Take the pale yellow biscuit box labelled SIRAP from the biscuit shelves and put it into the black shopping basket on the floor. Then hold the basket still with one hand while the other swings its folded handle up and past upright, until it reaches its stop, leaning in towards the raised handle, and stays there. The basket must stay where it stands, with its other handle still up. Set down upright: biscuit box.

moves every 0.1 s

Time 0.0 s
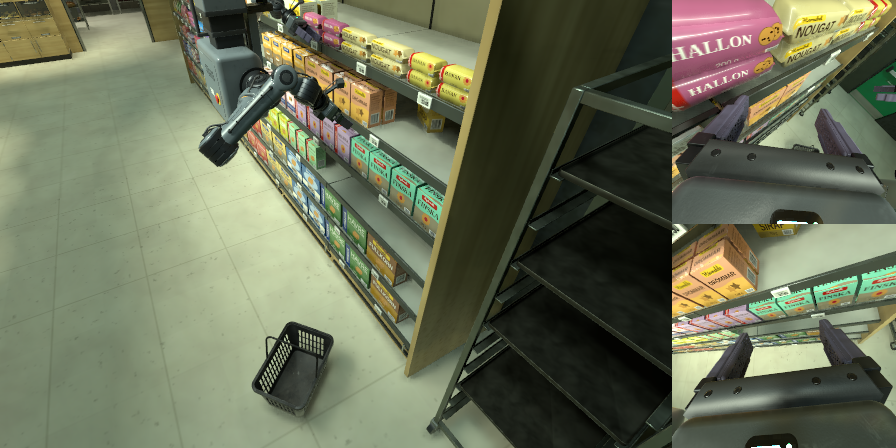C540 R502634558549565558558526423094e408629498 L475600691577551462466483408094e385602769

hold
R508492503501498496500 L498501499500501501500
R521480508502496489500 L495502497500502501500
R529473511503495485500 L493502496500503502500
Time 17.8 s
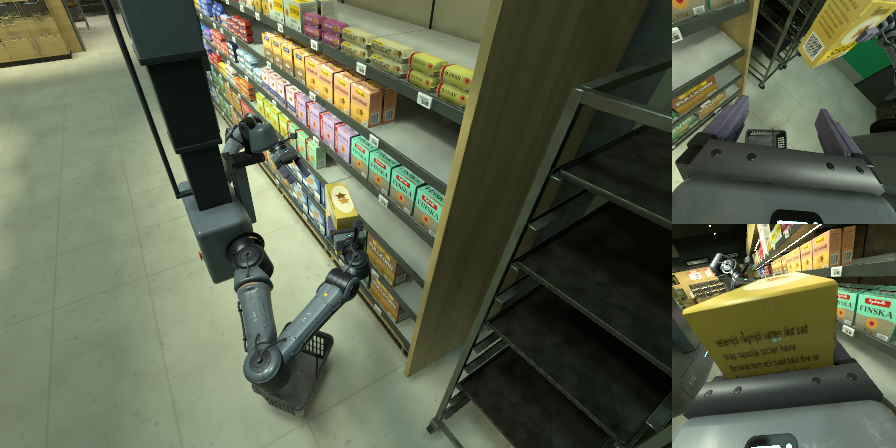C540 R501688482480500598598500520074e454707361 L462693548559559446449475418094e382690635

R500520500e500523500 L501522500e500522500
R500521500e500522500 L500523500e500523500
R500520499e500522500 L500521500e501522500
R500520499e500522500 L500521500e500521500
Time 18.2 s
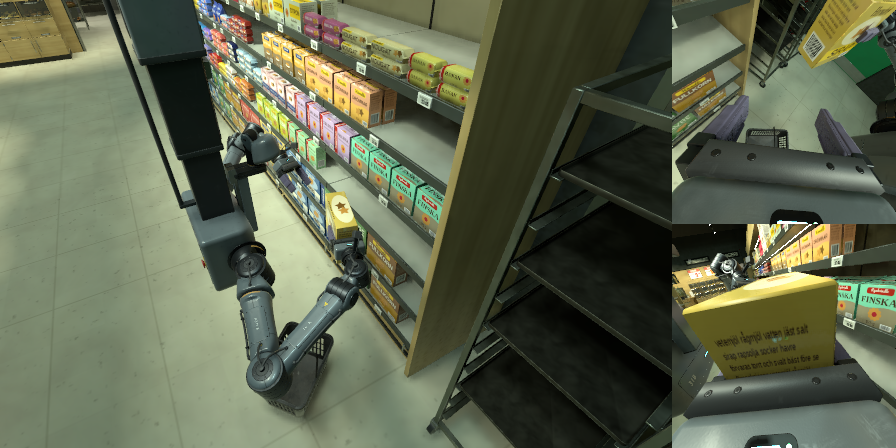C540 R501697481480500598598500520074e454717361 L462702548559559446449475418094e382700635

R501519500e501521500 L501520500e500520500
R501520501e501521500 L501522500e500521500
R501519500e501521500 L500521500e500521500
R500517500e500521500 L500519500e500520500
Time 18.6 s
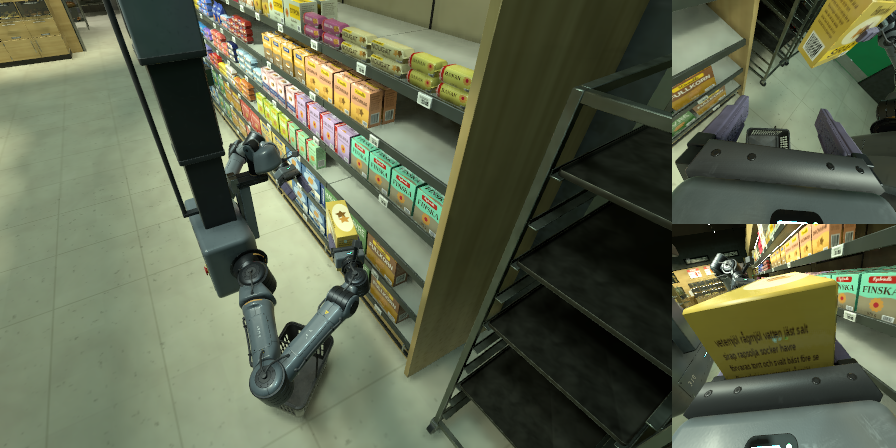C540 R501707481480500598598500520074e454726361 L462712548559559446449475418094e382709635

R500519500e500521500 L500520500e500520500
R500519500e500520500 L500520500e500520500
R500519500e500520500 L501520500e500520500
R500520500e500521500 L501521500e500521500
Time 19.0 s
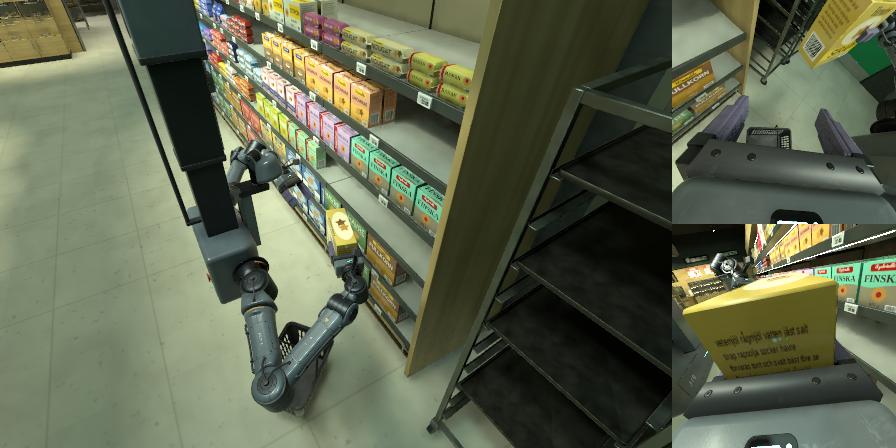C540 R501715482480500598598500520074e454735361 L463720548559559446449475418094e382718635

R500519500e500522500 L500521500e500521500
R501517500e501521500 L500519500e500520500
R501519500e500520500 L500520500e500520500
R501518500e500520500 L501519500e501520500
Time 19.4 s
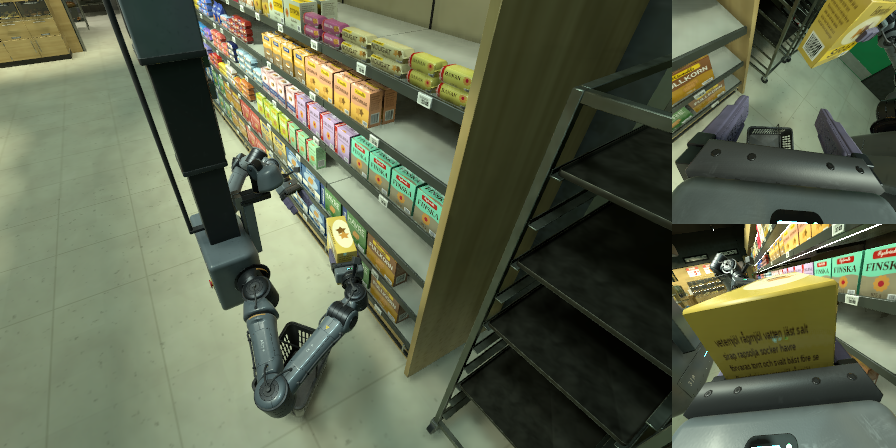C540 R501724482480500598598500520074e454745361 L462729548559559446449475418094e382727635

R500517500e500520500 L501519500e501520500
R500519500e500521500 L500521500e500521500
R500520500e500521500 L500522500e499521500
R500520499e500521500 L500521500e500521500
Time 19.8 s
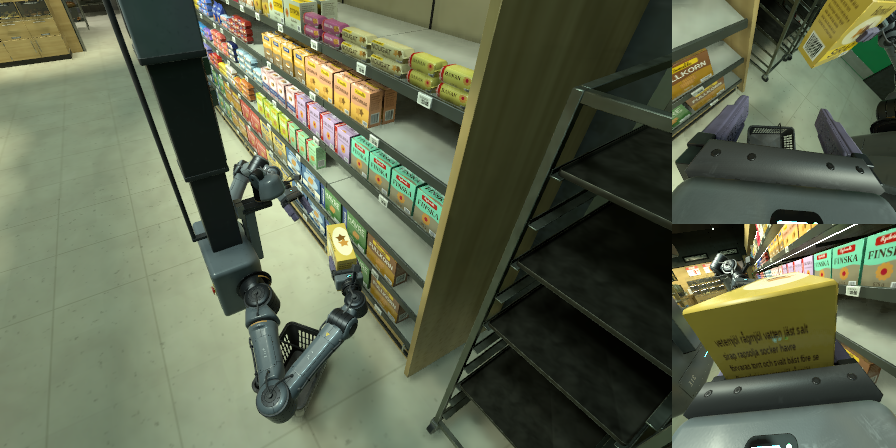C540 R501734482480500598598500520074e454754361 L462739548559560446449475418094e382737635

R500519499e500521500 L500520500e500520500
R501517500e501520500 L501519500e500519500
R501517500e501520500 L501519500e501519500
R501516500e501519500 L500517500e501518500
